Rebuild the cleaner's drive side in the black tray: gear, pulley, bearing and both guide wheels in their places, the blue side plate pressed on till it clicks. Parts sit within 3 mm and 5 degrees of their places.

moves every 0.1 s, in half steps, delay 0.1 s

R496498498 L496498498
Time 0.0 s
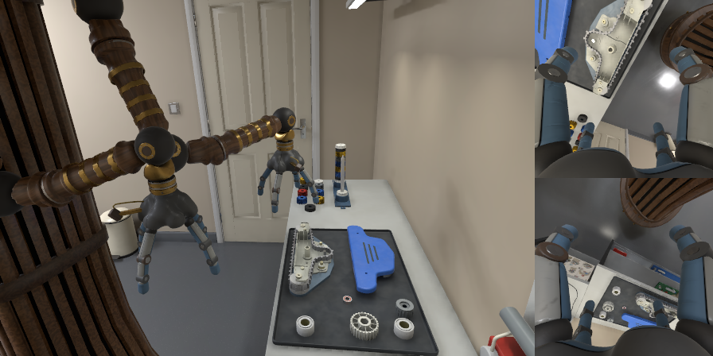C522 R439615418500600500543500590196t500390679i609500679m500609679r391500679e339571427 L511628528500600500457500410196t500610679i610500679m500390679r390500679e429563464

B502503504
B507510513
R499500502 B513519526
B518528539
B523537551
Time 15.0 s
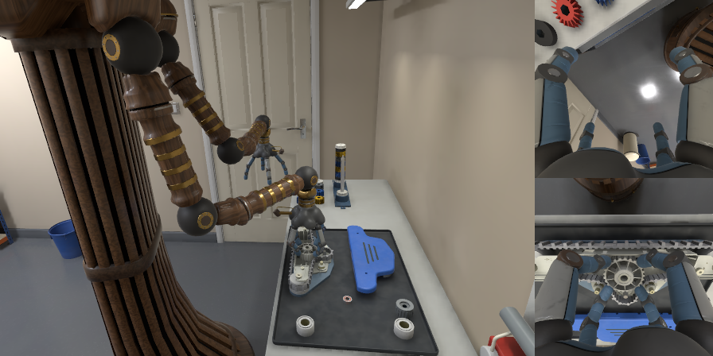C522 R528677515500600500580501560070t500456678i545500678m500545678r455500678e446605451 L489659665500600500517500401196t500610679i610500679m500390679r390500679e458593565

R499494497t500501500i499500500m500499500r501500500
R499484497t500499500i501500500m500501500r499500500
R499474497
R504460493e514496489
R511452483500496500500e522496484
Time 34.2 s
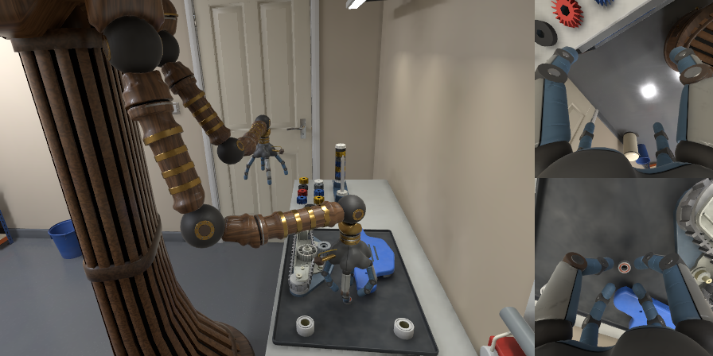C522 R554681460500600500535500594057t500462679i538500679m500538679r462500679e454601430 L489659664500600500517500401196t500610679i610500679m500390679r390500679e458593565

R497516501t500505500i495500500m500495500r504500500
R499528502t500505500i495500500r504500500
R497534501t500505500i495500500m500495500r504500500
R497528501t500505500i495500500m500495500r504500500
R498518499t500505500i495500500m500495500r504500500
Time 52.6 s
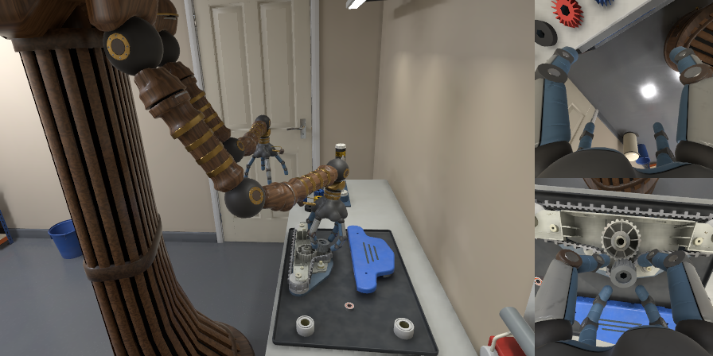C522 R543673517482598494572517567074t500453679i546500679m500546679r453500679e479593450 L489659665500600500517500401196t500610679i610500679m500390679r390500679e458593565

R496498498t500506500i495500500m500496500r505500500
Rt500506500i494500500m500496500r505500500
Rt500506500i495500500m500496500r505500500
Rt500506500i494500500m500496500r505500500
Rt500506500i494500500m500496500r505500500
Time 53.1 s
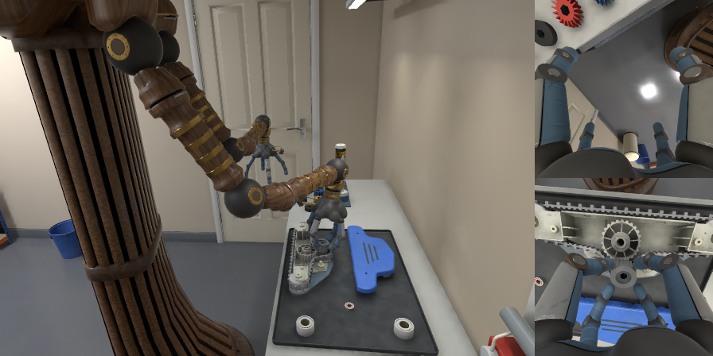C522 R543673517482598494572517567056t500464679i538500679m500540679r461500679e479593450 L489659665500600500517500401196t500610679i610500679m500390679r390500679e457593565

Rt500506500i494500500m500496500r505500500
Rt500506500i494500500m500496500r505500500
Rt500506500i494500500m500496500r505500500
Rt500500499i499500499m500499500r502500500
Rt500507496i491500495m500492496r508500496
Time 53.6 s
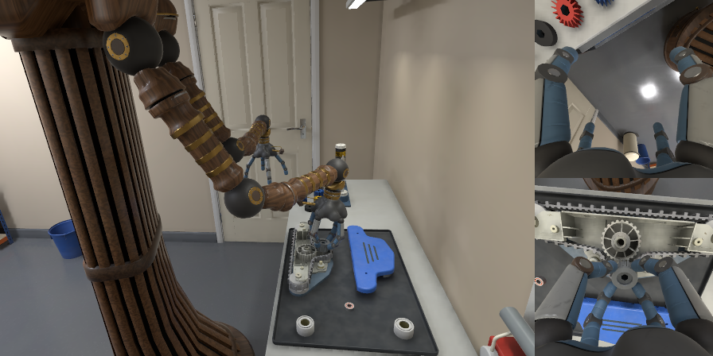C522 R543673517482598494572517567046t500471680i531500680m500536679r467500680e479593450 L489659665500600500517500401196t500610679i610500679m500390679r390500679e457593565

Rt500512494i483500492m500484493r517500492
Rt500517492i477500489m500478490r522500489
hold
Rt500515493
Rr522498489
Rt500514493
hold
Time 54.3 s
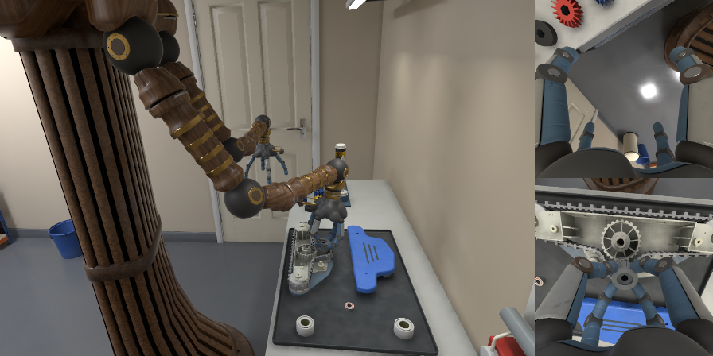C522 R543673517482598494572517567043t500472678i530500678m500534678r468501678e479593450 L489659665500600500517500401196t500610679i610500679m500390679r390500679e457593565

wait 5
R499494497
R499488497501502498500
R499482497502504492500
R496480494505508480500
R496484489507508477500e445528477
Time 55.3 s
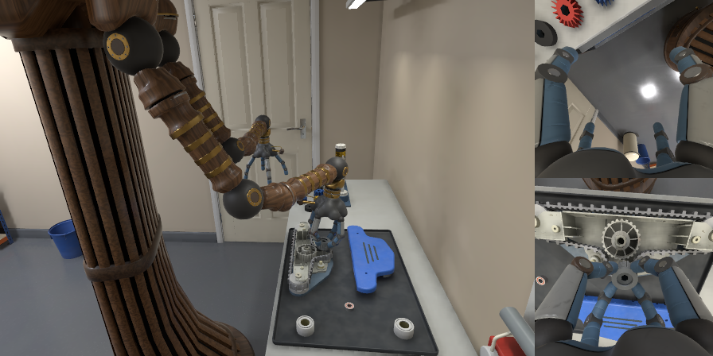C522 R543671517485599495574515566043t500472678i530500678m500534678r468501678e477594449 L489659665500600500517500401196t500610679i610500679m500390679r390500679e458593565

R495492484506508479500e448524483
R496498485503506486500
hold
hold
hold
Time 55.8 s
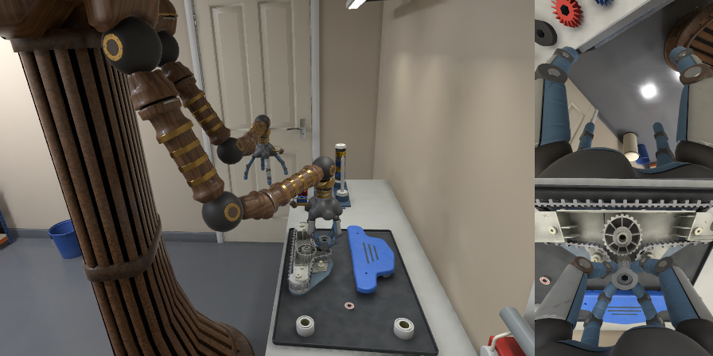C522 R543669515500600500579500562043t500472678i530500678m500534678r468501678e465600446 L489659664500600500517500401196t500610679i610500679m500390679r390500679e458593565

hold
R495500497500504500500
R490506497500506500500
R493512496i479501490
R496516498
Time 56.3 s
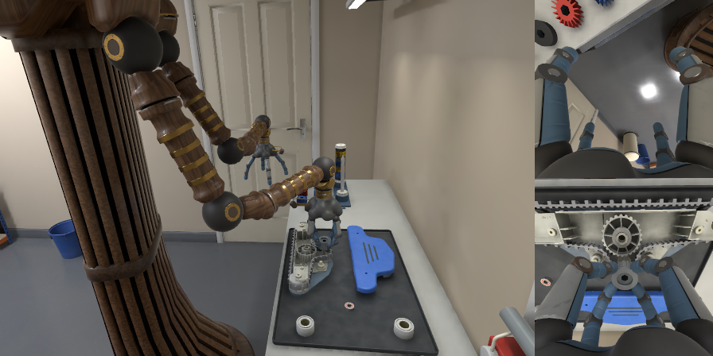C522 R543670515500600500580500560043t500472678i530500678m500534678r468501678e464600446 L489659665500600500517500401196t500610679i610500679m500390679r390500679e458593565

R498522499
R498526499
R498522499
R498516499501500498500
R498508499
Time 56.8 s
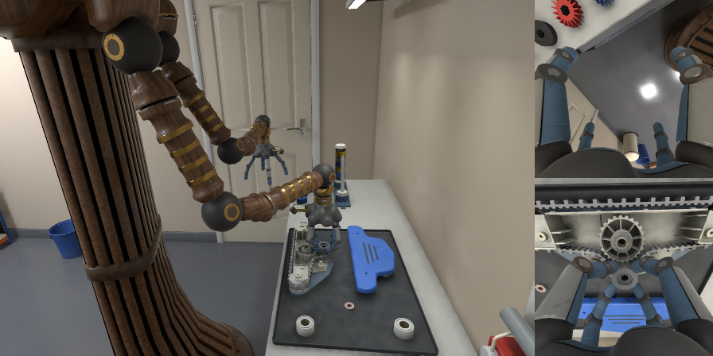C522 R543676515499600499580501559043t500472678i530501678m500534678r468500678e464600447 L489659665500600500517500401196t500610679i610500679m500390679r390500679e458593565

hold
hold
R501498498t500511495i484501493m501483493r517498493
R503496499t500504499i494500498m500494498r506499498
R504494500t500499500i501500500m500501500r499500500
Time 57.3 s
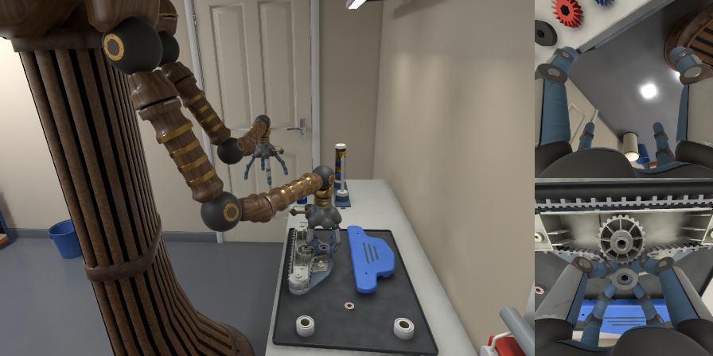C522 R543677515500600500580500559043t500472679i530501679m500534678r468500679e463600447 L489659665500600500517500401196t500610679i610500679m500390679r390500679e458593565

R504492500m500501500
R501492498t500499499i501500499m500502499r499500499
R498492499t500498499i502500499m500502499r498500499
Rt500493500i506500500m500506500r494500500
Rt500489500i509500500m500508501r491500500
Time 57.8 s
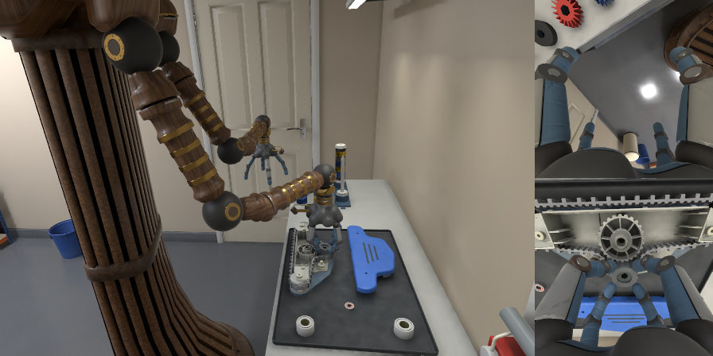C522 R544676515500600500580500559052t500467678i534500678m500538678r464500678e464600447 L489659665500600500517500401196t500610679i610500679m500390679r390500679e458593565

Rm500505501r494500501
Rt500496500m500501500r498500500
Rt500502500i499500500m500498500r502500500
R499496497m500496500r503500500
R499494497t500499500i501500500m500499500r500499500
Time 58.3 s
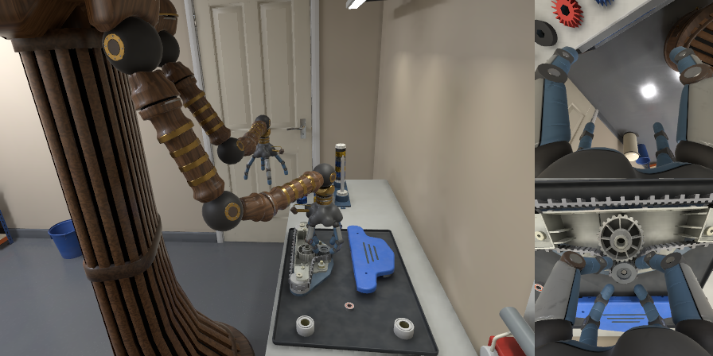C522 R544676515500600500580500559062t500460679i540500678m500542679r459500679e464600447 L489659665500600500517500401196t500610679i610500679m500390679r390500679e458593565

R498486499t500507497i489500496m500489496r511500496
R497476496t500501500i499500500m500498500r501500500
R498466486t500506498i492500497m500492497r509500497
R501462471t500513495i481500492m500481492r519500492
R507468445500506500500t500498501i503500502m500503502r497500502
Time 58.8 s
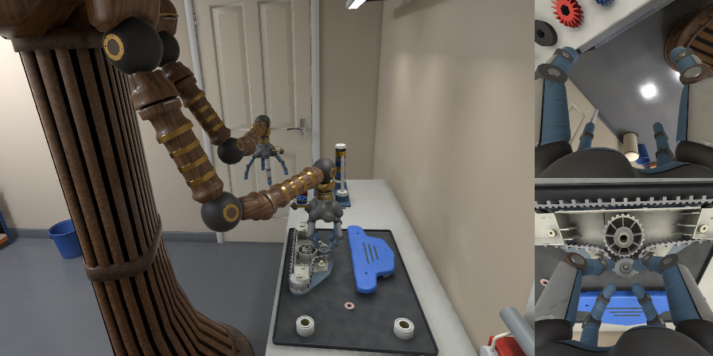C522 R544669513500600500580500559048t500466677i533500676m500533676r468500676e464600446 L489659665500600500517500401196t500610679i610500679m500390679r390500679e458593565

R511480420500512500500r490500504
R515492404500516500500e476506477
R515500400499518502500
R516504396499518502500
R513508399500518500500
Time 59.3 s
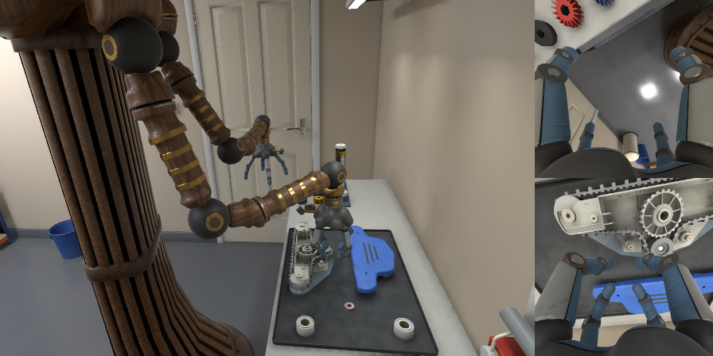C522 R548666490500600501587500548056t500462678i537500679m500538679r462500678e456602442 L489659664500600500517500401196t500610679i610500679m500390679r390500679e458593565

R515510400498518499500
R514514402498518499500
R513522403498518499500
R513530408497518501500
R511538425497514501500e510494476
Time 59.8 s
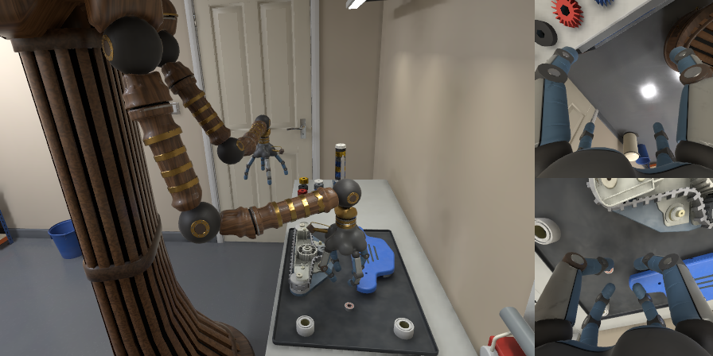C522 R553672460500600501595500531057t500462679i538500679m500538679r462500678e450603439 L489659664500600500517500401196t500610679i610500679m500390679r390500679e458593565

R507544445498508499500
R503536472
R498524490500502500500
R496510498
hold
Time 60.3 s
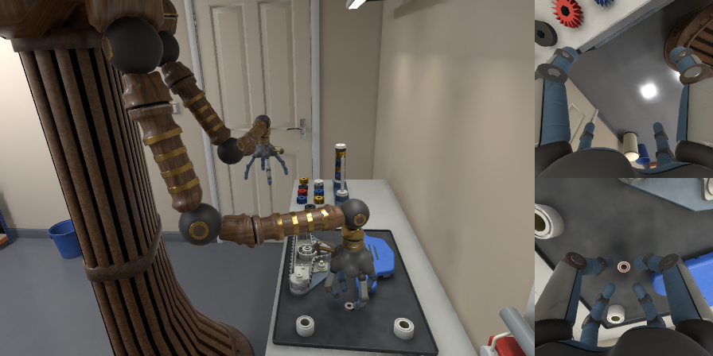C522 R554681452499600500596500527057t500462679i538500679m500538679r462500678e451603436 L489659664500600500517500401196t500610679i610500679m500390679r390500679e458593565

hold
hold
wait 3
R499498502
hold
hold
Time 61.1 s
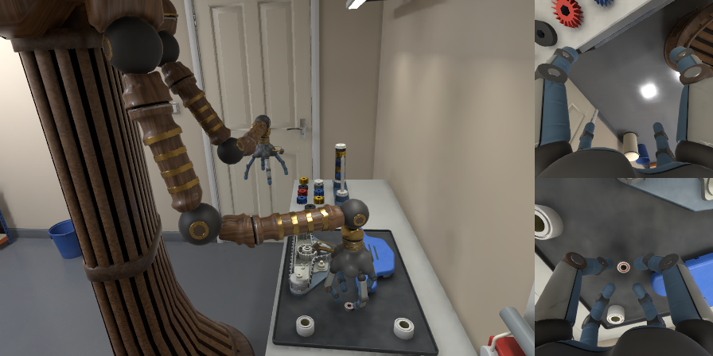C522 R554681452500600500596500527057t500462679i538500679m500538679r462500678e451603436 L489659664500600500517500401196t500610679i610500679m500390679r390500679e458593565

hold
R496506498t500504500i495500500m500495500r504500500
R496516498
R496528498t500504500i495500500m500494500r504500500
R496536498t500504500i495500500m500494500r504500500
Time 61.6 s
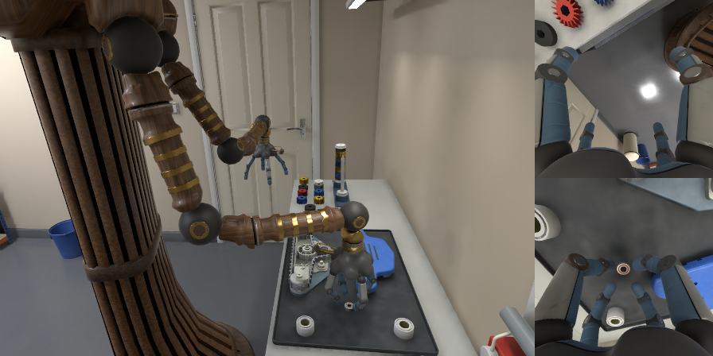C522 R554683452500600500596500527049t500466679i534500679m500534679r465500679e451603436 L489659664500600500517500401196t500610679i610500679m500390679r390500679e458593565

R498530499t500504500i495500500m500494500r504500500
R498520499t500504500i495500500m500494500r504500500
Rt500504500i495500500m500494500r505500500
R496502500t500504500i495500500m500495500r505500500
R496502500t500504500i495500500m500494499r505500500
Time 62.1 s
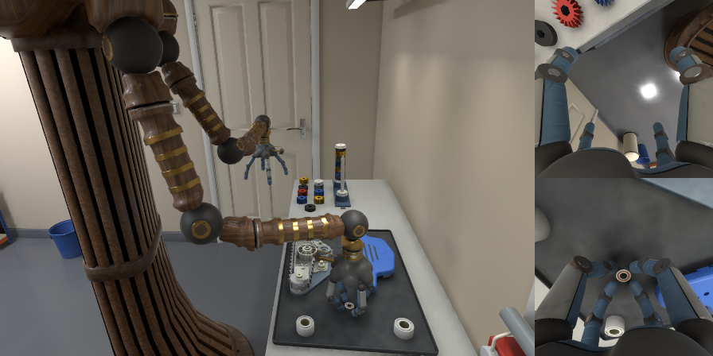C522 R554689452500600500596500527036t500472679i527500679m500527680r471500679e452603436 L489659664500600500517500401196t500610679i610500679m500390679r390500679e458593565

R496502500500500500500t500504500i494500500m500493499r505500500
Rt500504500i494500500m500494500r505500500
Rt500504500i494500500m500495500r505500500
R497502496t500499500i493500499m500499500r505500500
Rt500501499i496500498m500497498r502500499
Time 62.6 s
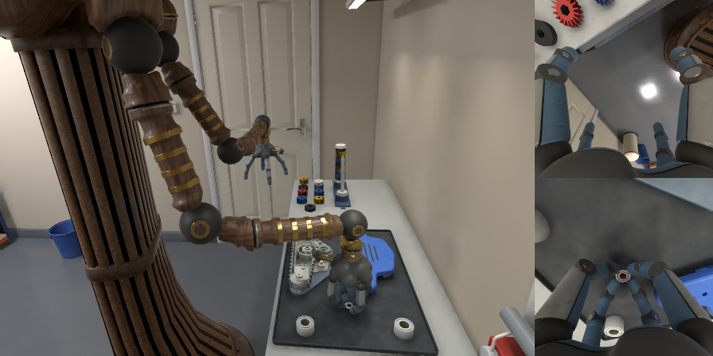C522 R554689453500600501596500527025t500477679i521500680m500521680r477500680e451603437 L489659665500600500517500401196t500610679i610500679m500390679r390500679e458593565

Rt500505498i492499496m500492496r506500496
Rt500507497i489499494m500489495r510500495
R497494496
R497484496i490500495r509500496
R498468499
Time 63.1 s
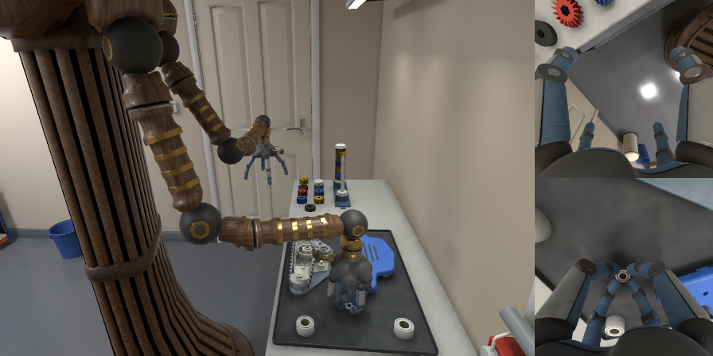C522 R554688452500600500596500527023t500477679i520500679m500519679r478500679e451603437 L489659664500600500517500401196t500610679i610500679m500390679r390500679e458593565

R497452501m500491495
R497434505500496500500
R496426512500492500500
R493436532500488500500e508498493
R489452557499486502500
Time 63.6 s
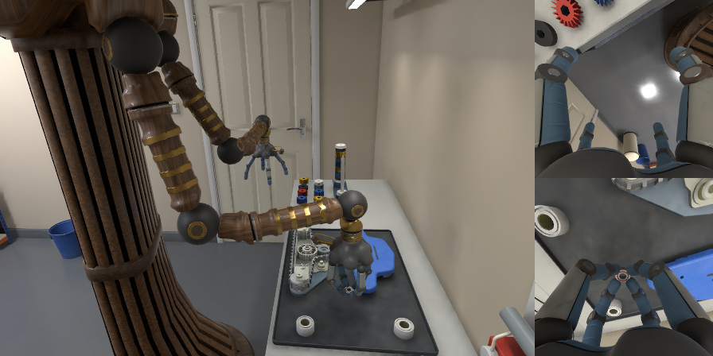C522 R553673455501600500595499531023t500477679i520500679m500519679r478500679e449603438 L489659664500600500517500401196t500610679i610500679m500390679r390500679e458593565

R487472579499484502500
R484488593500482500500
R482500598500482500500
R483504601500482500500
R484504599502482501500
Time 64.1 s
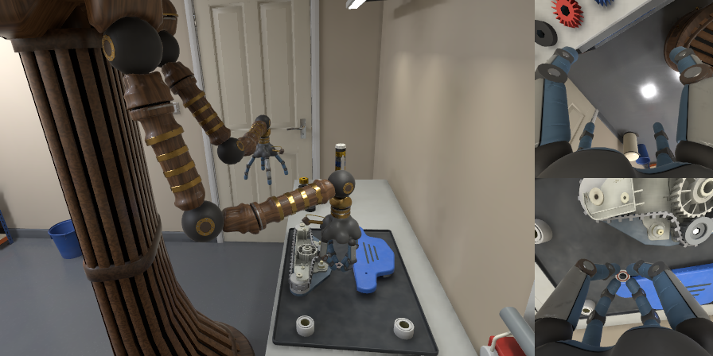C522 R550668479500600499589500546023t500477679i520500679m500519679r478500679e452603440 L489659664500600500517500401196t500610679i610500679m500390679r390500679e458593565

R483504597503482499500e534490504
R484504595501482498500
R482504594502482501500
R485504584502488501500t500506497i490502495m499492496
R487502570503492499500
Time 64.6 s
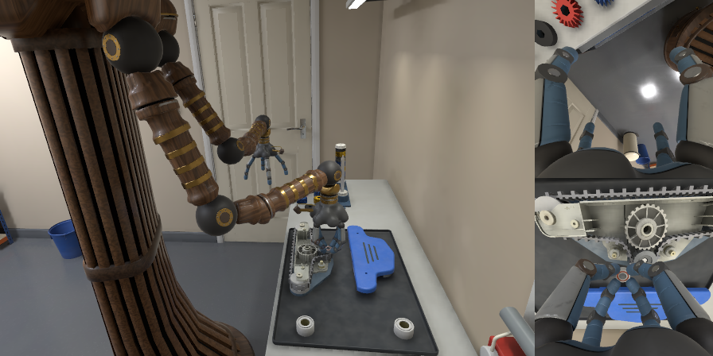C522 R545670506500600499580501560023t500477679i520500679m500519679r478500679e461601443 L489659664500600500517500401196t500610679i610500679m500390679r390500679e458593565

R492500547
R494500526
R497498510
hold
hold
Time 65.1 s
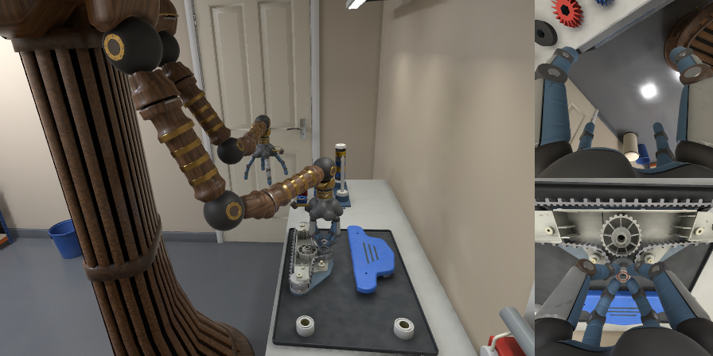C522 R544670516500600500579500562023t500477678i520501679m500519679r478500679e465599446 L489659665500600500517500401196t500610679i610500679m500390679r390500679e458593565

hold
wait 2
R497500496
hold
hold
R499498497t500506497i491500496m500491496
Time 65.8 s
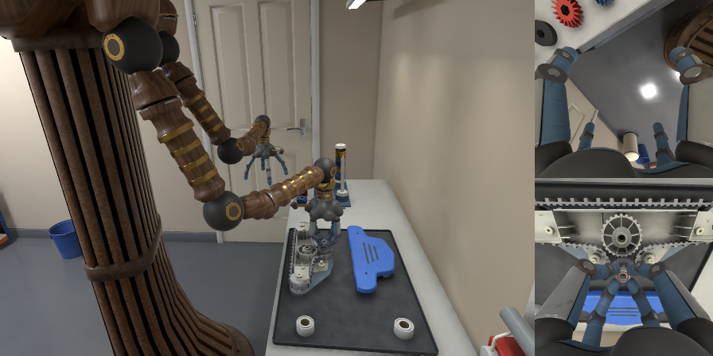C522 R544670515500600500579500562023t500477678i520501679m500519679r478500679e465599446 L489659665500600500517500401196t500610679i610500679m500390679r390500679e458593565

hold
hold
R498502499
R498508499
R498512499
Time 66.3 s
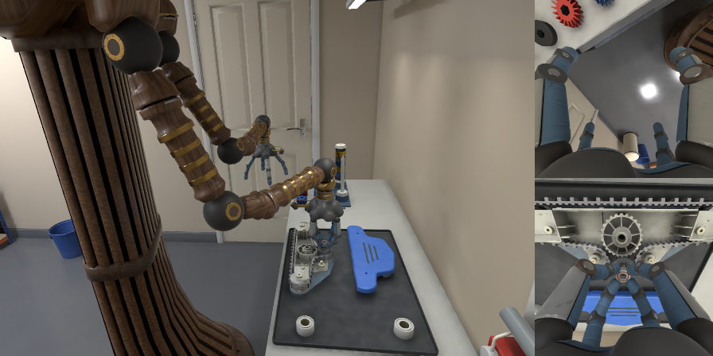C522 R544671515500600500579500562023t500477678i520501679m500520679r478500679e465599446 L489659665500600500517500401196t500610679i610500679m500390679r390500679e458593565

R498514499
R498516499
R499516497
R499508497
hold
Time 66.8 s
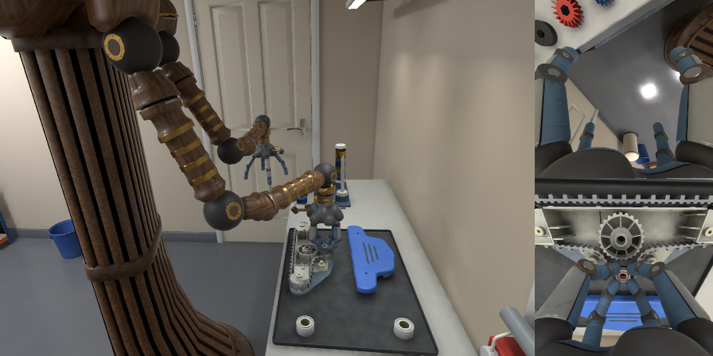C522 R544675515500600500579500562023t500477678i520501679m500520679r478500679e465599447 L489659665500600500517500401196t500610679i610500679m500390679r390500679e458593565

hold
Rt500503499i495500498m500495498r504500498
R496496498t500499500i499500500m500499500r501500500
R496490498i501500500m500501500r499500500
R498484499t500499500i502500500m500502500r498500500
R499488497t500498499i502500499m500502499r498500499
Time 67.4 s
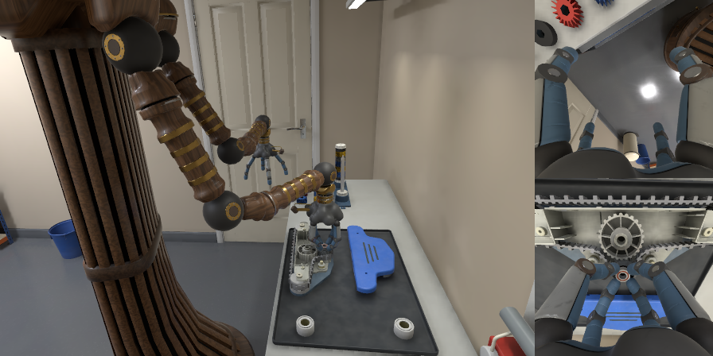C522 R544674515500600500579500562026t500476679i522500680m500521680r476500680e465600447 L489659665500600500517500401196t500610679i610500679m500390679r390500679e458593565

Rt500497500i504500500m500504500r497500500
Rt500498500i505500500m500505500r497500500
Ri504500500
Rt500502501i495500500m500496500r504500500
Rt500504501r506500500
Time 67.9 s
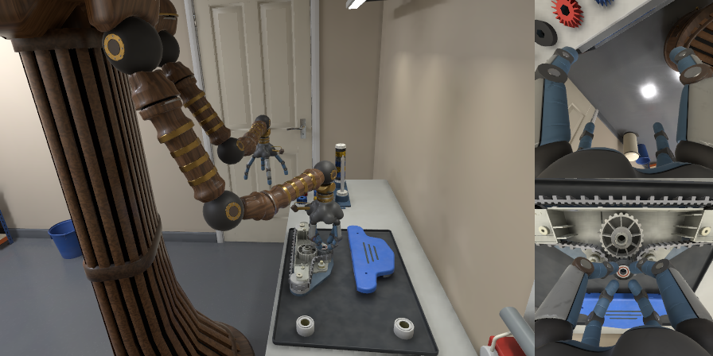C522 R544673515500600500579500562033t500474679i526500679m500526679r473500679e465600447 L489659665500600500517500401196t500610679i610500679m500390679r390500679e458593565

R496498498t500505500i493500499m500494499
Rt500506499i493500499m500494499r506500499
Rt500506500i494500500m500494500r506500500
Rt500505500i494500500r505500500
Rt500505500i494500500m500495500r505500500
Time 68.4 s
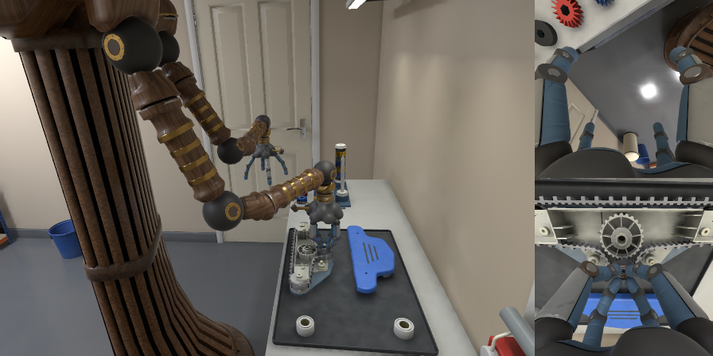C522 R544673515500600500579500562016t500482679i516500680m500517679r482500679e465600447 L489659665500600500517500401196t500610679i610500679m500390679r390500679e458593565

Rt500505500i493500500m500494500r506500500
Rt500505500i494500500m500494500r506500500
Rt500505500i494500499m500494499r506500499
Rt500506499m500493498r507500499
Rt500507499i495500498
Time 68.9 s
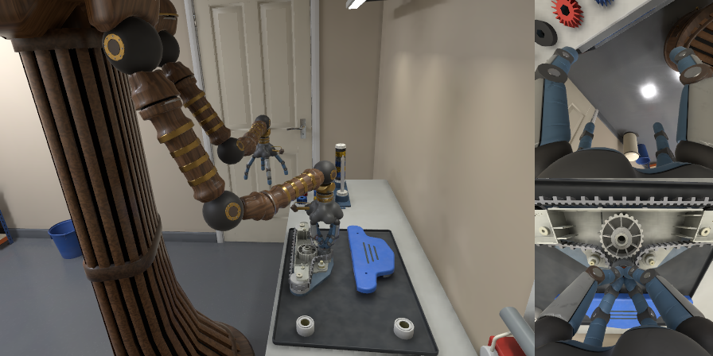C522 R544673515500600500579500562005t500488680i511500681m499512681r488500680e465600447 L489659665500600500517500401196t500610679i610500679m500390679r390500679e458593565

Rt500505497i491500495m501491496r508500496
Rt500506496i490500495m500490495r509500495
R498504499t500506496m500489495r509500495
R498510499i488500497
R496518498
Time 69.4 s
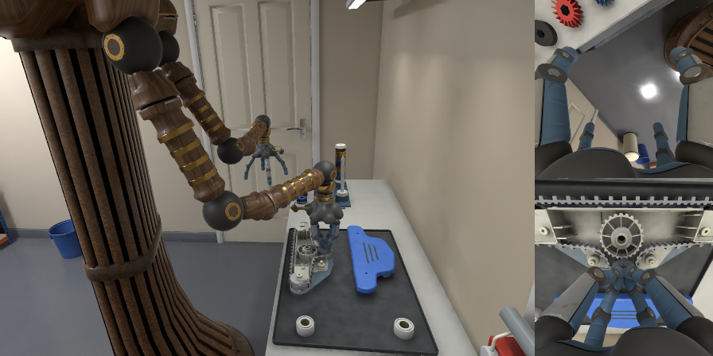C522 R544673515500600500579500562003t500489680i510500681m500511681r489500681e465600447 L489659665500600500517500401196t500610679i610500679m500390679r390500679e458593565

R497524496i492499495m500491495e511496496
R498534495
R498540495t500506497i495500495
R497542496m500491495r508500496
R497542496t500508496i488500496m500487493r510500495
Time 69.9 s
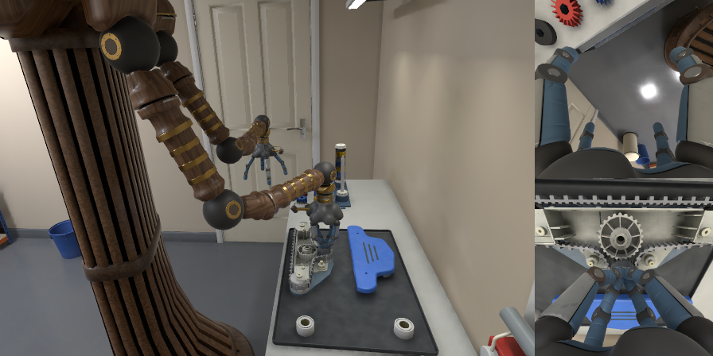C522 R544674516500600501578499562004t500489680i509500680m499512681r490500680e466599446 L488659665500600500517500401196t500610679i610500679m500390679r390500679e458593565

R497540496i487500497
R496532496r510500495
R501502498500500500500i489499496r511501494 L501500498
Rt500511495i491499492m504483491r514501493
Rt500512494i488499490m503482490r515501492
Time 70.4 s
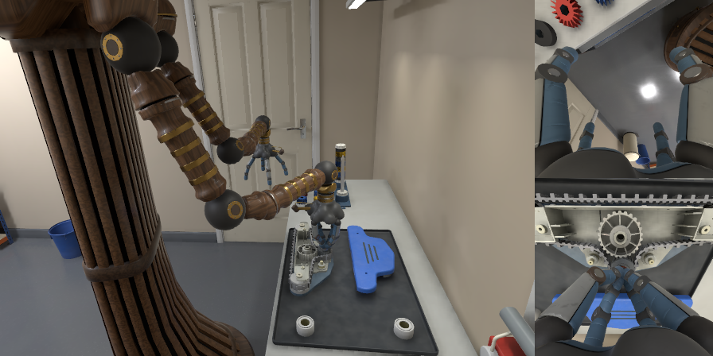C522 R545674516500600501578500562006t500488681i506501682m497513682r490499680e467599446 L489660665500600500517500401196t500610679i610500679m500390679r390500679e458593565

Rt500513493m503481489r516501491 L495494497
Rt500511494i485499493m502482490r514501492
R495502497t500509495i487499496m502485492r511500494
R496500498t500504497i493499499m502491495r505500496
Rt500486500i514498502m502510498r487500499
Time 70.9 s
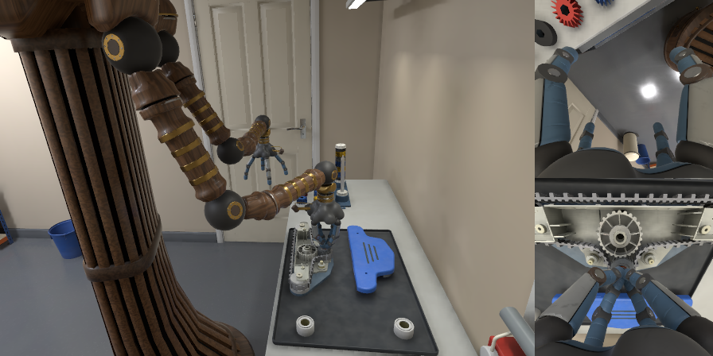C522 R545673516500600501578499562006t500488681i506501682m497513682r489499680e466599446 L489659664500600500517500401196t500610679i610500679m500390679r390500679e457593565

R496494498t500471499i534499500m503528498r468501500
R496484496t500468499i540499498m503533498r465501500
R491472482i532500497m501526499r474500500
R484464461t500491499
R478470437500498500500i507500499
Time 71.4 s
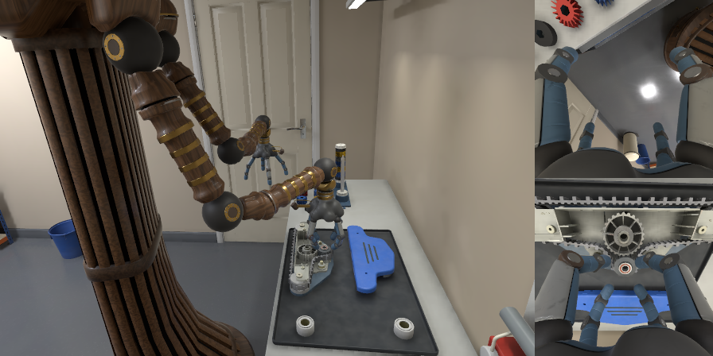C522 R544669513500600501578499562071t500454679i543500680m500544679r456500679e464600446 L489659665500600500517500401196t500610679i610500679m500390679r390500679e457593565

R471486416500496500500e422522508
R465496404499494502500e405524524
R462502398497492501500
R463504396497492501500
R463504396497492501500
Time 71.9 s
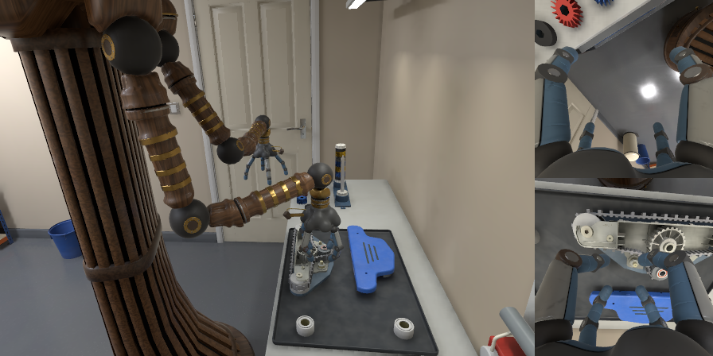C522 R536666489500600502575499566075t500453679i548500679m500547679r453500679e440606451 L489659664500600500517500401196t500610679i610500679m500390679r390500679e457593565

R463504396496490500500
R463506396496490500500
R464506394496492500500
R464508394497492501500
R463512396497492501500
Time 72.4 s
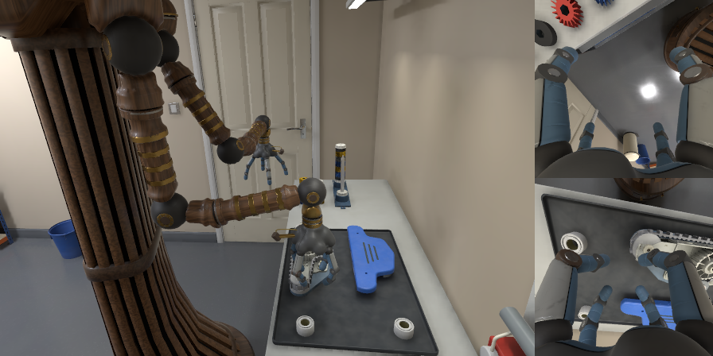C522 R525668458501600501568499573075t500453679i548500679m500547679r453500679e421606466 L489659665500600500517500401196t500610679i610500679m500390679r390500679e458593565

R463518396497492501500e487498516
R467524405497494501500
R473530419497496501500
R479532444497496501500
R488528471
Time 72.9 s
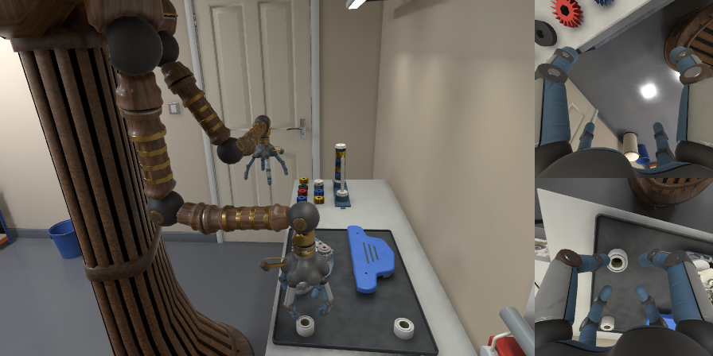C522 R517675435500600501564499577075t500453679i548500679m500547679r453500679e419606468 L489659664500600500517500401196t500610679i610500679m500390679r390500679e458593565

R495520488
R497508496
hold
hold
hold
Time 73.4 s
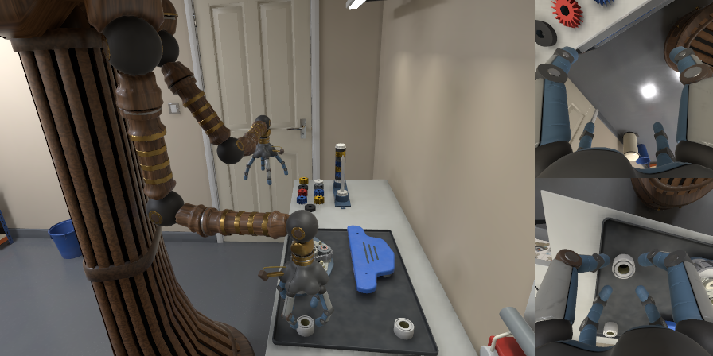C522 R517677434500600500564500577075t500453679i548500679m500547679r453500679e419606468 L489659664500600500517500401196t500610679i610500679m500390679r390500679e458593565

hold
R500506500t500503500i497500500m500497500r504500500
R501516498t500505500i494500500m500495500r506500500
R501526498t500505500r506500500
R501532498t500505500i494500500m500495500r506500500
R499528497t500505500i494500500m500495500r506500500
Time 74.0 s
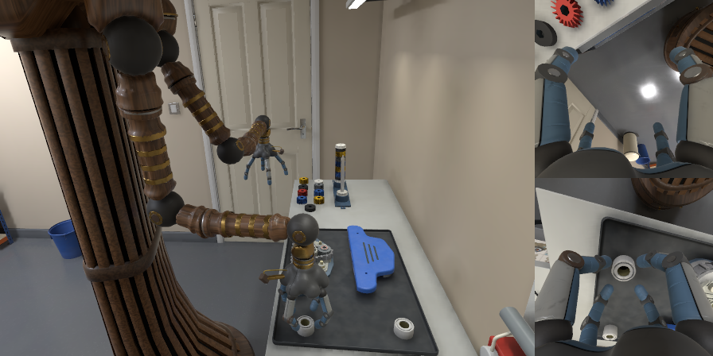C522 R517681434500600500564500577066t500458679i543500679m500543679r458500679e419606468 L489659664500600500517500401196t500610679i610500679m500390679r390500679e458593565

R498518499t500505500i494500500m500495500r506500500
Rt500505500i494500500m500495500r506500500
R498500499t500505500i494500500m500495500r506500500
Rt500505500i494500500m500495500r506500500
Rt500505500i499500499m500495500r502500499
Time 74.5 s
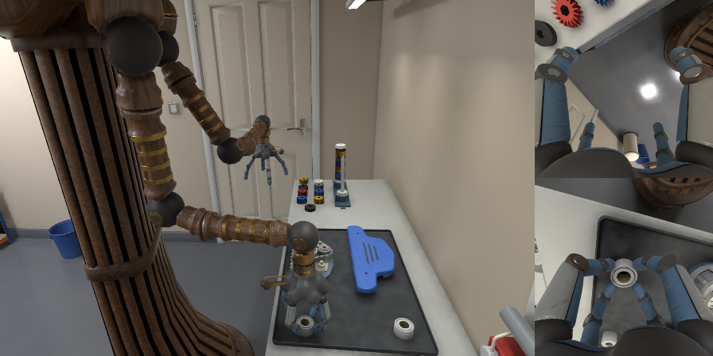C522 R518685434500600500564500577051t500465679i535500679m500536679r466500680e419606467 L489659664500600500517500401196t500610679i610500679m500390679r390500679e458593565

Rt500499500m500495500
Rt500503498i493499497m500496498r507500497
Rt500507497i487499496m500491496r512500496
Rt500512495i483500493m500487493r517501493
R498492499i483500493m500486494r517500493
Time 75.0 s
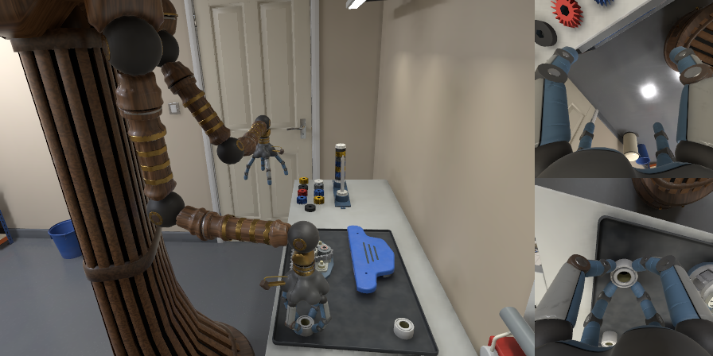C522 R518685433500600500564500577046t500467679i533500679m500533679r468500679e419606467 L489659664500600500517500401196t500610679i610500679m500390679r390500679e458593565

R498480499
R498466499
R497452501
R501438507m499486494e504500504
R504430518500498500500
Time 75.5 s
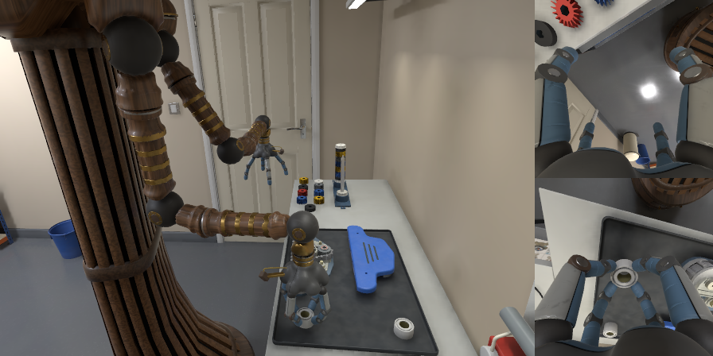C522 R518676434500600500564500577045t500468679i533500679m500533678r469500679e419606468 L489659664500600500517500401196t500610679i610500679m500390679r390500679e458593565

R510440543500496500500
R515458568502494501500
R520478584502492501500
R523492592500492500500
R523500597500492500500
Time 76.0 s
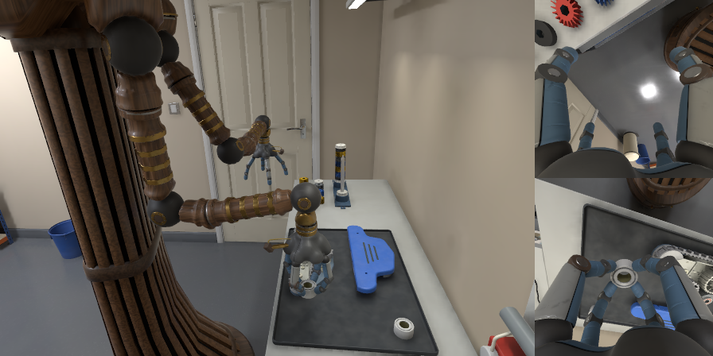C522 R522664451500600500560500580045t500468679i533501679m500533678r468500679e419606468 L489659664500600500517500401196t500610679i610500679m500390679r390500679e458593565

R524502599502492501500
R525502598503492499500
R523502597503492499500
R523502597503492499500
R525500598503490499500
